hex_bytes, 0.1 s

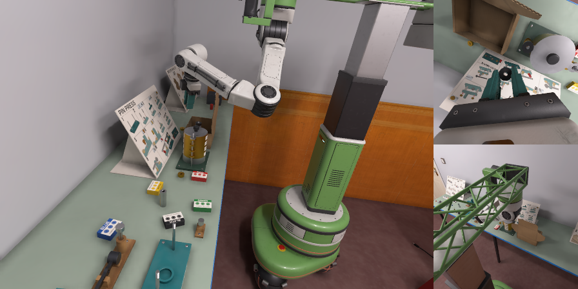R -91 348 1090, -9 97 24, 43 25 -87, 26. Base. Camera 586, 5 44 90, 99 -10 0

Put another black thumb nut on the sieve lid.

79F8D27C28518265D2FCE800800800
